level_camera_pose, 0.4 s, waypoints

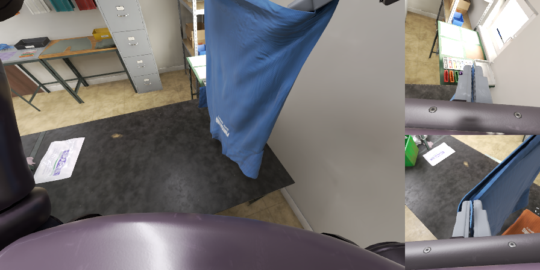R 139 52 264, -70 61 36, 45 0 89, 3. L 7 52 640, 10 40 91, 92 -38 6, 3. Base. Head 4 54. Camera 799, 0 81 59, 100 0 0
R535513316430561536545500589003 L502513410510540591592462506003 B500500500 E500500

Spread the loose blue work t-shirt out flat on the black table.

R525521314430562536546501589000 L494523408511539591592461505000 E499496
